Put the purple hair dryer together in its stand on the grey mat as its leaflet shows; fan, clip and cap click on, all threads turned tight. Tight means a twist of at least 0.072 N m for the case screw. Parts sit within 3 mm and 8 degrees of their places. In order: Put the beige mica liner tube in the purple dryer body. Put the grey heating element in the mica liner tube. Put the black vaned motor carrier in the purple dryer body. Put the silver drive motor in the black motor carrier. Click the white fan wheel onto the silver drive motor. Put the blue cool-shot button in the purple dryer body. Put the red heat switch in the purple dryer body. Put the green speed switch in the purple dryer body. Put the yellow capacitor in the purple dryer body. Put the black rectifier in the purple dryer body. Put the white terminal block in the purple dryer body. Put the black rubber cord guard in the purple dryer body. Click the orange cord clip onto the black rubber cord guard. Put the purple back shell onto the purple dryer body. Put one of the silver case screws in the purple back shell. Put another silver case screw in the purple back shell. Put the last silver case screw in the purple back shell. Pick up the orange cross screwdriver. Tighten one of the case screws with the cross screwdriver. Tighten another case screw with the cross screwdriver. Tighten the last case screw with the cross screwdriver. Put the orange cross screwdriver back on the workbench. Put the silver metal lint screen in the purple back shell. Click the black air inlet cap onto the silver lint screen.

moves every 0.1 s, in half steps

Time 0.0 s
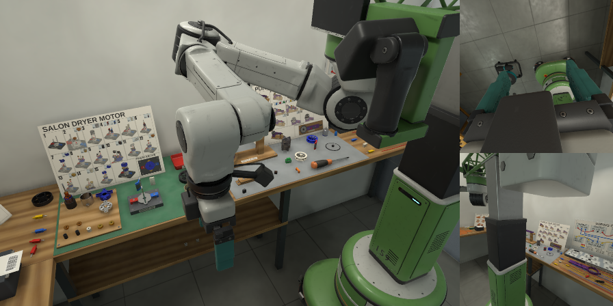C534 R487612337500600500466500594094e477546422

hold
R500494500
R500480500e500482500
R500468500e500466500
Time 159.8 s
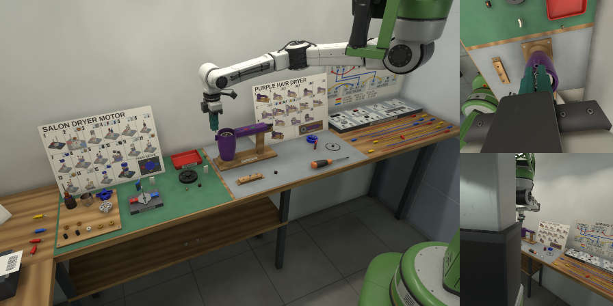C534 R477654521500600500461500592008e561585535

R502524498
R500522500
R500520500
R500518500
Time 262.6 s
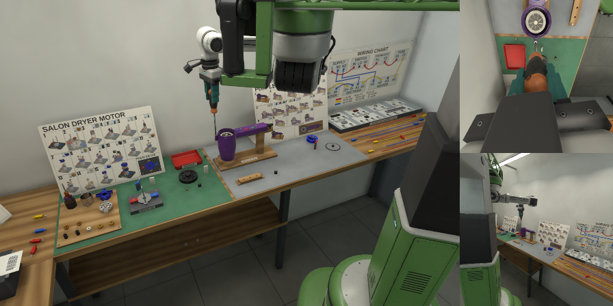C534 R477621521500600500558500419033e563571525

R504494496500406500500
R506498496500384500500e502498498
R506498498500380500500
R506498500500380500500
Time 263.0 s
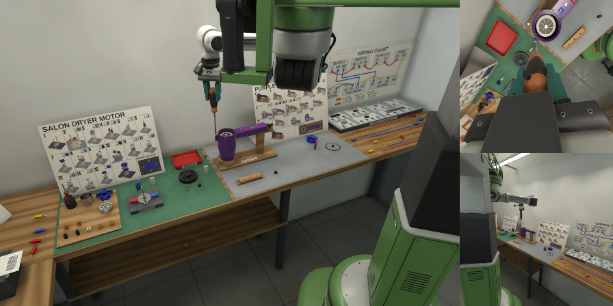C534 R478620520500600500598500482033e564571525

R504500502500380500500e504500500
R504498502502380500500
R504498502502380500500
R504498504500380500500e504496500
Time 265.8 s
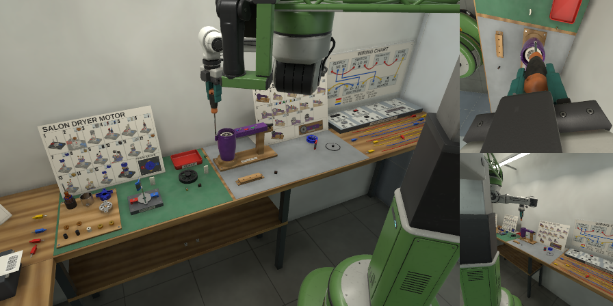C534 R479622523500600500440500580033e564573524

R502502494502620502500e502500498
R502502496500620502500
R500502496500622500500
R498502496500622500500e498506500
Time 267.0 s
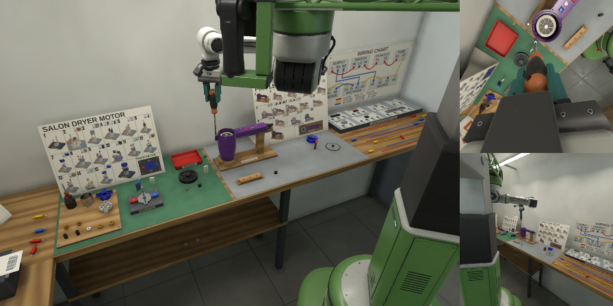C534 R478622521500600499591500459033e563575525

R496502502502614500500
R498502502500572500500
R500502502500528500500
hold
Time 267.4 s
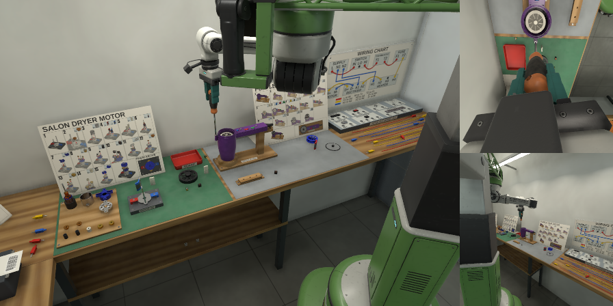C534 R477622521500600500557500418033e562576525

hold
hold
R500496500e500492500
R500492500500490500500e500488500
R502490498500450500500e500490500
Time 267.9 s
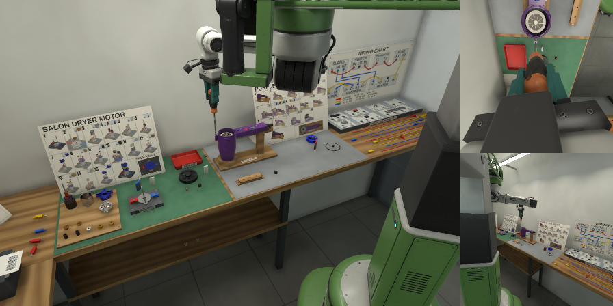C534 R477621521500600500558500419033e562575525

R504496498500406500500e502496500
R506498498500384500500
R506498498500380500500
R506498500500380500500e506492500
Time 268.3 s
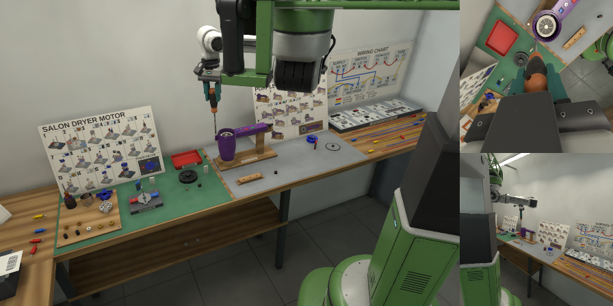C534 R478621520500600500598500482033e563575524

R504500500500380500500
R504498502500380500500
R504498502500380500500
R504500504502380500500e504498498
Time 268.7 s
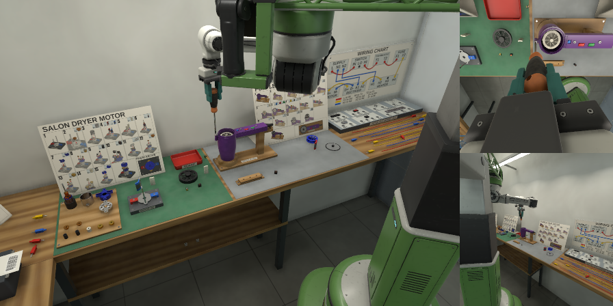C534 R479621521500600500577500564033e564574524

R504500504502378500500
R502498506500378500500
R500500506500380498500e498494502
R500498506500380500500
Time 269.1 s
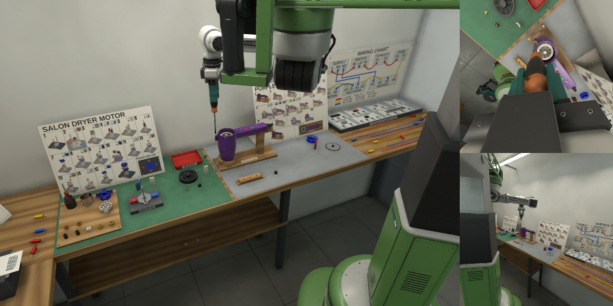C534 R479621522500600500500500600033e565574524

R498498504500380500500
R498498504500380500500e502498500
R496500504502378500500
R496500502502378500500e496492502
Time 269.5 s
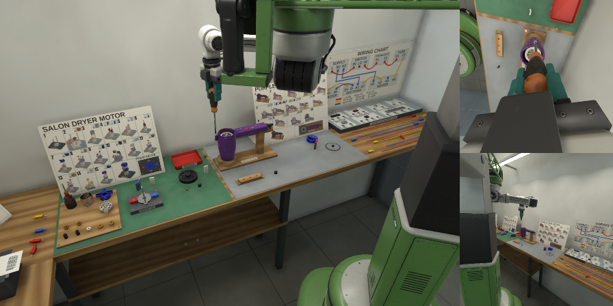C534 R479621523500600500423500564033e564573524

R494500500500380500500
R494498500500380500500
R494498500500380500500e498500500
R496500498500378500500
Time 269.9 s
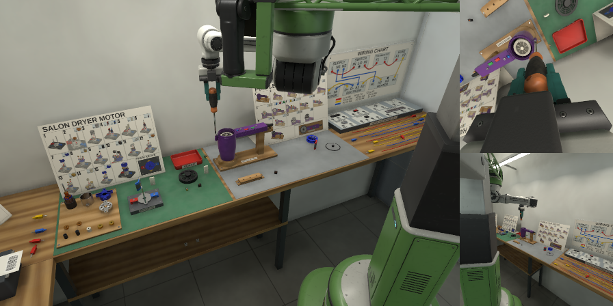C534 R478621523500600500402500482033e563573525

R496500496500386500500
R498506496500428500500
R500506500500482500500
R502506502498544500500e506502500
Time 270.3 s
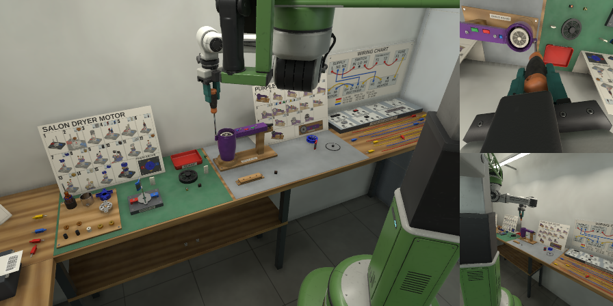C534 R477622523500600500424500435033e563574525

R504504502498592502500
R506502500500616500500e508504498
R504502500500622500500
R504502500500622500500e504500500
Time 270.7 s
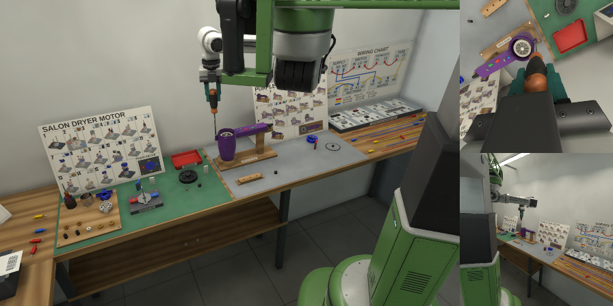C534 R478622523500600500400500505033e564574524

R504502498500620500500
R504502496500622502500
R504502496500622502500
R502502496500620502500e502502498
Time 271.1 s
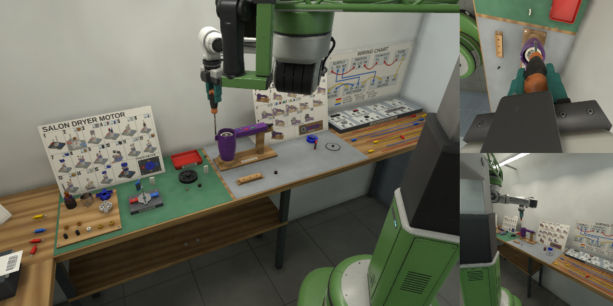C534 R479622523500600500440500580033e564575524

R502502496500620500500
R500502496500622502500e504478500
R500502496500622502500e506470500
R500502496500620502500e502480500
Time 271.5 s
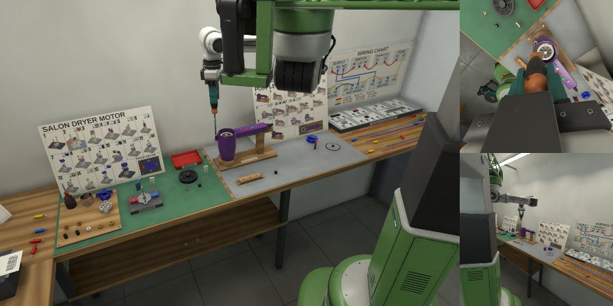C534 R479622522500600500523500597033e565571524

R498502496500620500500
R496502496500622500500e496502502
R496502496502622500500
R496502496502620500500
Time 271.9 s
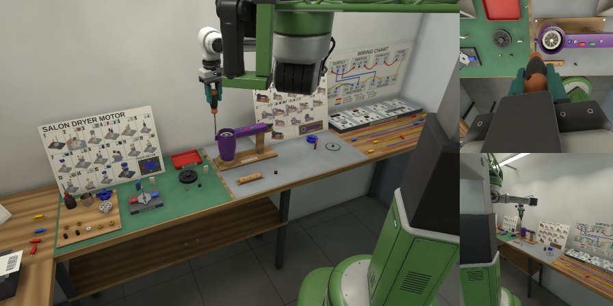C534 R479622521500600500590500544033e564571525

R496502498500620500500e496504500
R496502500500620500500
R494502502500620500500e494502502
R494502502500620500500
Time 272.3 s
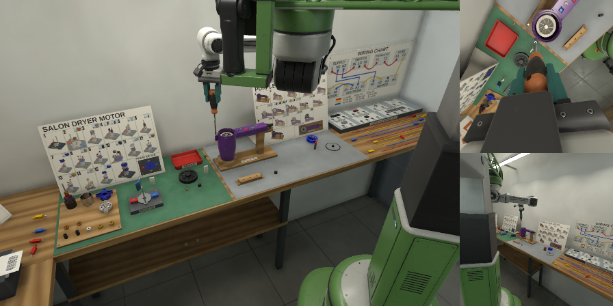C534 R478622521500600500591500459033e563571525

R496502502500614500500
R498502502500572500500
R500502500500528500500
hold
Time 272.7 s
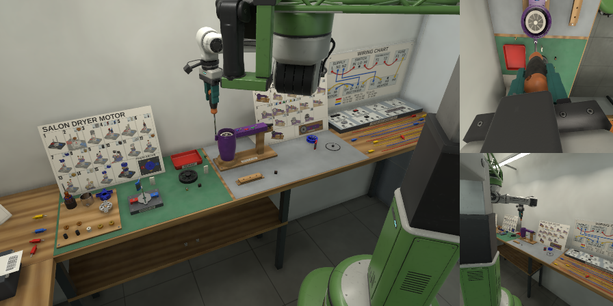C534 R477622521500600500557500418033e563572525

hold
hold
R500496500
R500492500500490500500
R502490498500450500500
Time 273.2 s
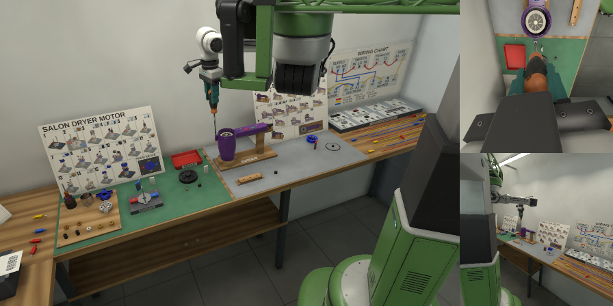C534 R477621521500600500559500419033e563572525

R504494498500406500500
R506498498500384500500e504500498
R506498498500380500500
R506500500500380500500
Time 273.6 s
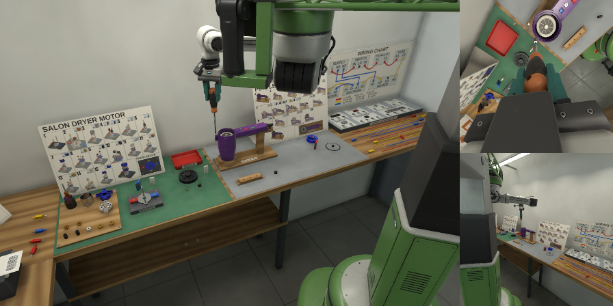C534 R478621521500600500598500482033e563572525

R506502500500380500500e504500500
R504498502500380500500
R504496502500380500500
R504496504500380500500e504500498
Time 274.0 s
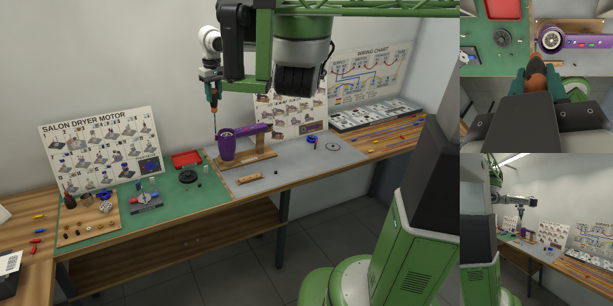C534 R479621521500600500577500564033e564573524

R504502504500380500500
R502500506502378500500e500494500
R500500506502378500500
R500498506500380500500
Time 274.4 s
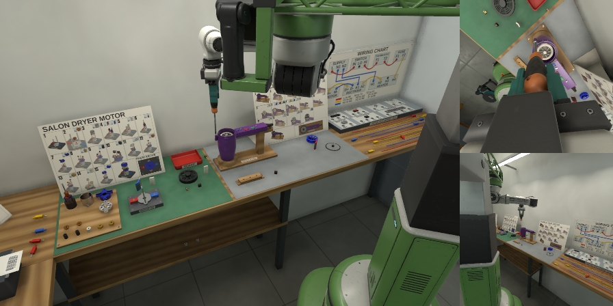C534 R479621522500600500500500600033e565573524

R498498504500380500500e498498500
R496500504500380500500
R496498504502380500500
R496500502500378500500e496502500
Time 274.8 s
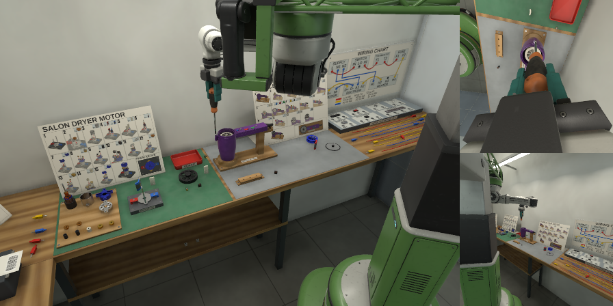C534 R479621523500600500423500564033e564573524

R496498500500378500500
R494500500500380500500
R494502498500380500500e498502502
R496498498500380500500
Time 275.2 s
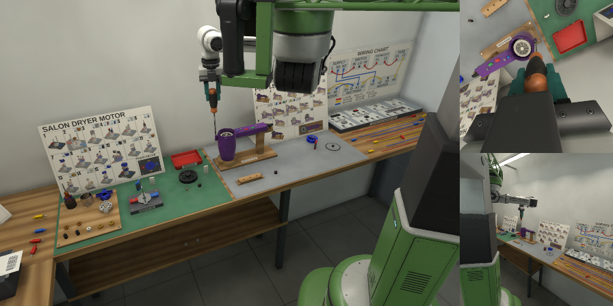C534 R478621523500600500402500482033e563573525

R496498498500388500500e498496502
R498502498500428500500
R500508498500480500500
R502506502500544502500
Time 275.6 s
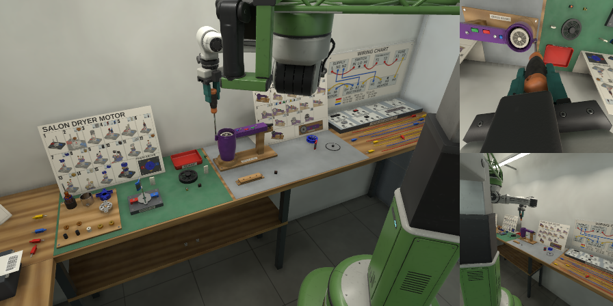C534 R477622523500600500424500435033e563573525

R504504502500592500500
R504502502500616500500e508504498
R504502500500620500500
R506502500500622500500e508502498
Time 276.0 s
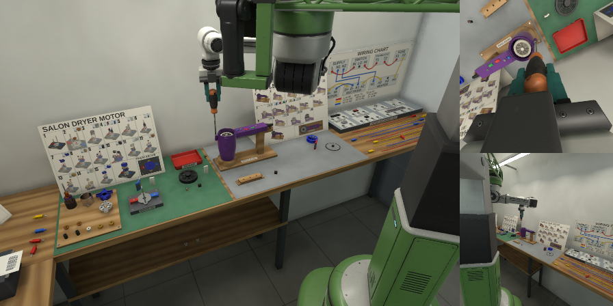C534 R478622523500600500400500505033e564574524

R506502498500620500500
R504502498500620500500e504498500
R504502496500620500500
R504502496500620500500
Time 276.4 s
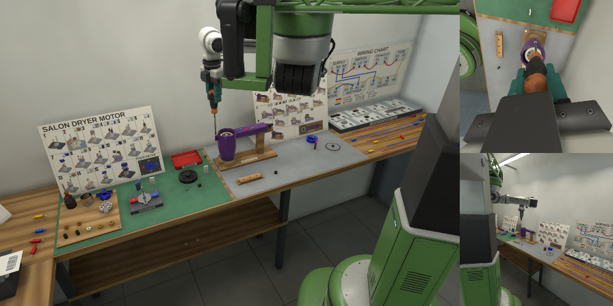C534 R479622523500600500440500580033e564574524

R502502494500620500500e506506498
R500502496500622500500
R500502494500622500500e502504500
R500502496500620500500
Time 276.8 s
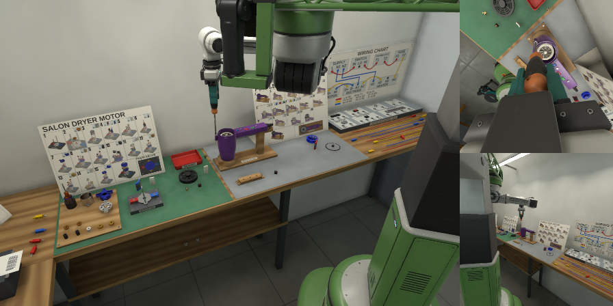C534 R479622522500600500523500597033e564575524

R498502496500620500500e500504500
R496502496500622500500
R496502496502622500500e496498502
R496502498502620500500
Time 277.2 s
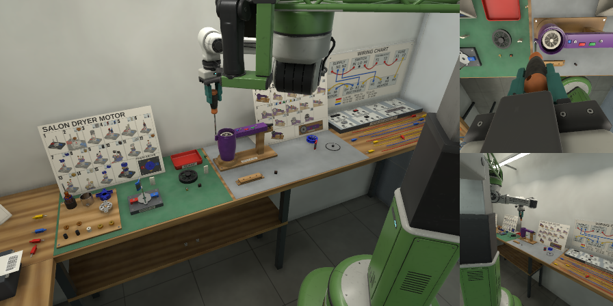C534 R479622521500600500590500544033e564575524

R496502498500620500500
R496502500500620500500e496502500
R496502500500620500500
R496502502500622500500
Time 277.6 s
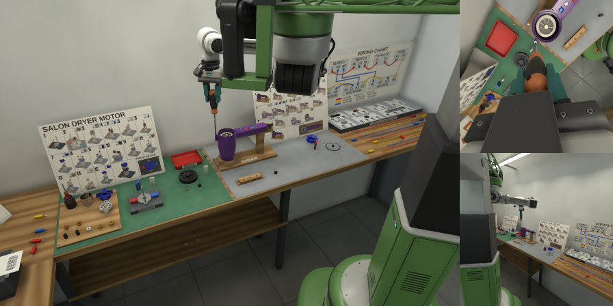C534 R478622521500600500591500459033e563576525

R496502502500614500500e494504500
R498502502500572500500
R500502500500528500500
R500502500
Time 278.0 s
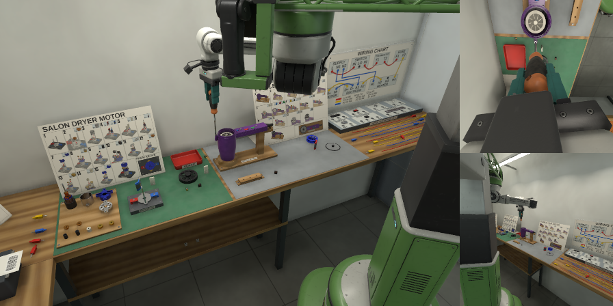C534 R477622521500600500557500418033e562576525

hold
hold
R500496500e502482502
R500492500500490500500e502466502
R502490498500450500500e504460502
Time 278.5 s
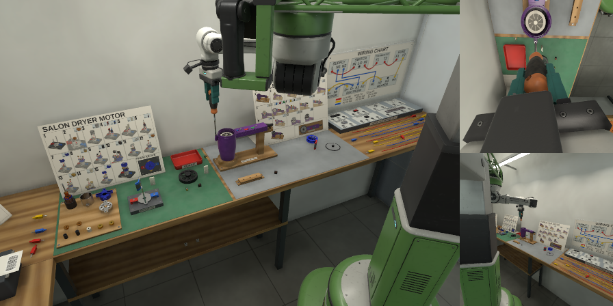C534 R477622521500600500558500419033e563573525

R504494498500406500500e504478500
R506498496500384500500
R506496498500380500500
R506502500500380500500e504500500
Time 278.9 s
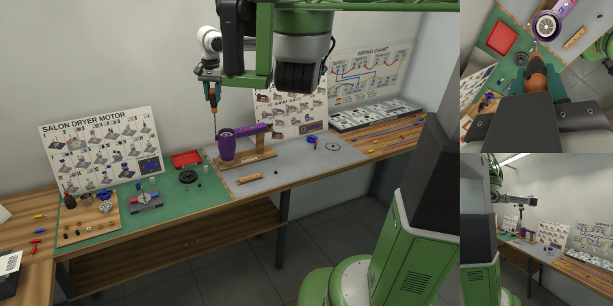C534 R478621520500600500598500481033e564571525

R504500502500380500500
R504498502500380500500
R504496502500378500500e504498498
R504500504500378500500
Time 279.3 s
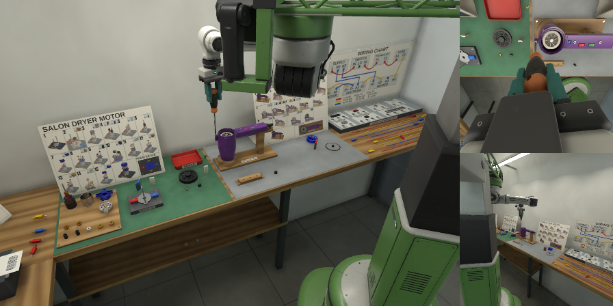C534 R479621521500600500577500564033e565571524

R504500504502380500500
R502502504502380500500
R500498506500380500500e500498500
R500498506500380498500
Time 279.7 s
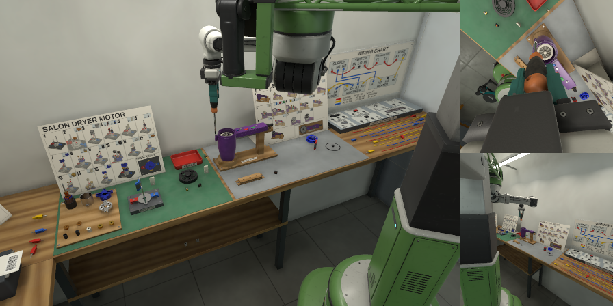C534 R479621522500600500500500600033e565572524

R500498504500380500500
R498500504500378500500e500500502
R496500504500378500500
R494498502500380500500e496496502
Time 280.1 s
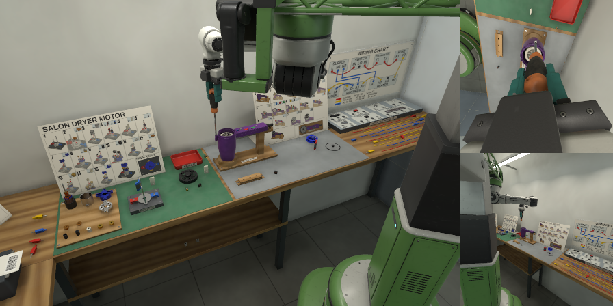C534 R479622523500600500423500564033e564572525

R494496502500380502500
R496500500500380500500
R496500498502380500500e496502500
R494498498502378500500
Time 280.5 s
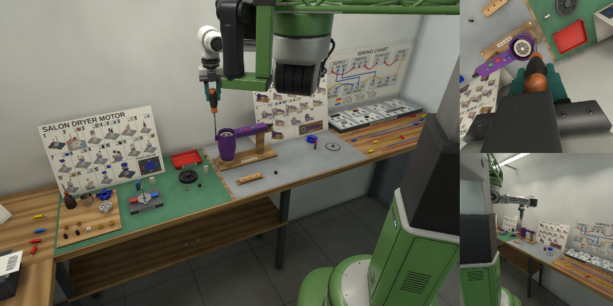C534 R478621523500600500402500482033e563572525

R496500496500386500500
R498506498498428500500
R500506500500480502500
R502506502500544500500e506502500
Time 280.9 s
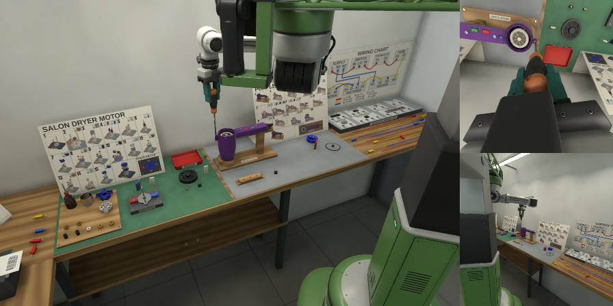C534 R477622523500600500424500435033e563573525

R504504502500594500500
R504502502500616500500e502498500
R506502500500620500500
R506502498500622500500
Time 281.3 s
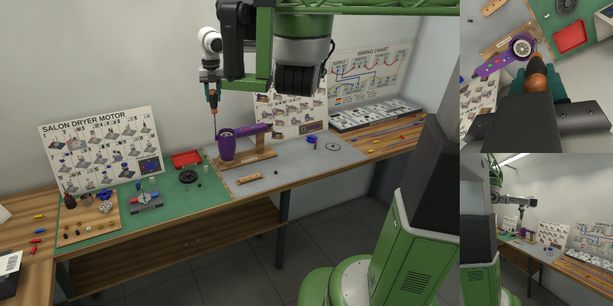C534 R478622523500600500400500504033e564573525

R506502498500622500500e506502498
R504502498500622500500
R504502496500622500500
R504502496500622500500e506504498
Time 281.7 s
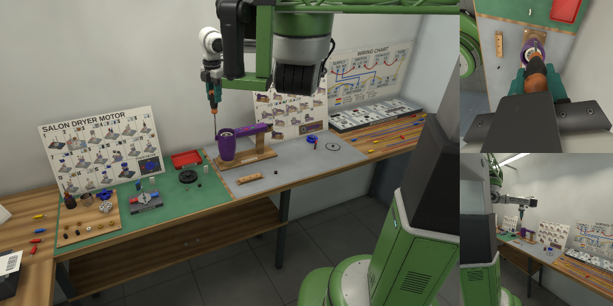C534 R479622523500600500440500580033e565574524

R502502496500622500500
R500502496500620500500e502502500
R500502494500620500500
R500502494500620500500e502502500
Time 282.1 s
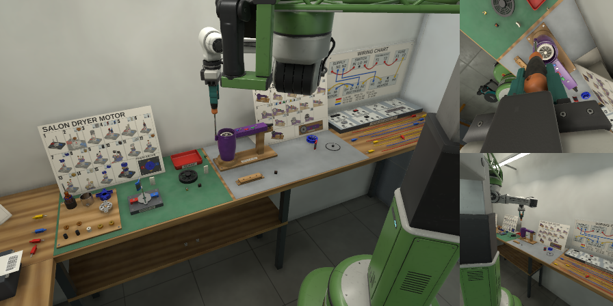C534 R479622522500600500523500597033e565574524

R498502494500622500500
R496502496500622500500e496498502
R496502496500620500500
R496502498502620500500
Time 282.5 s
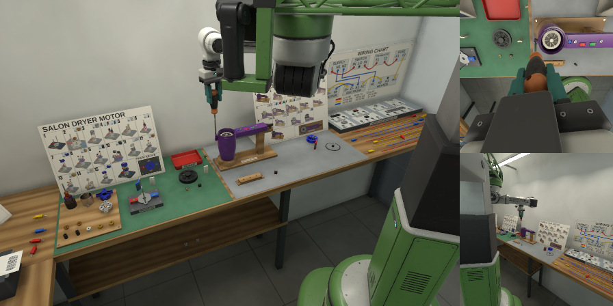C534 R479622521500600499590500544033e564574525

R496502498502620500500
R494502500500620500500e494502500
R494502502500620500500
R496502502500622500500e494500500
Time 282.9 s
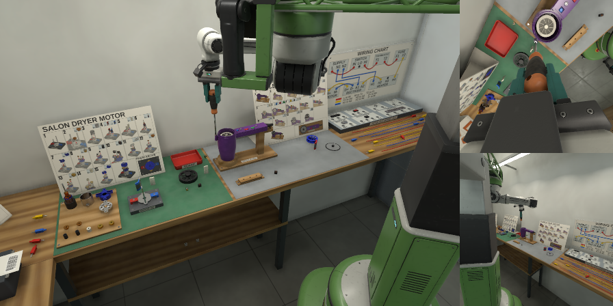C534 R478622521500600500591500459033e563575525

R496502502500614500500
R498502502500572500500
R500502500500528500500
hold
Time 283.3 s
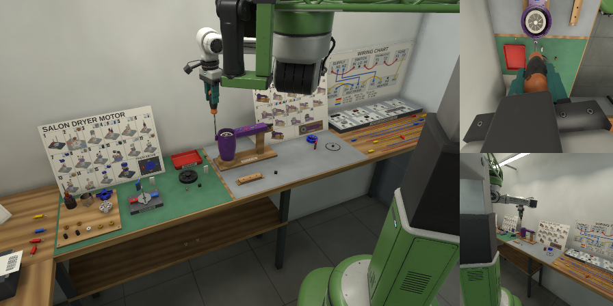C534 R477622521500600500557500418033e563575525

hold
hold
R500496500
R500492500500490500500
R502490498500454500500e502486502
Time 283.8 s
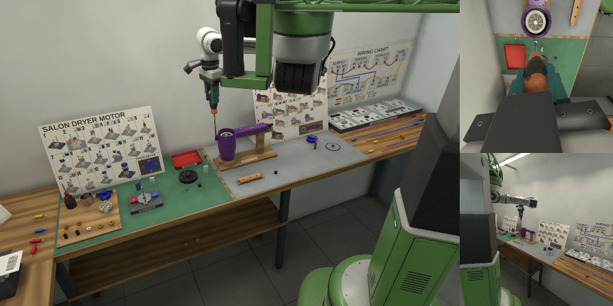C534 R477622521500600500558500419033e562575525

R504494498500414500500
R506496498500392500500
R504496498500388500500e502500498
R504500500500388498500
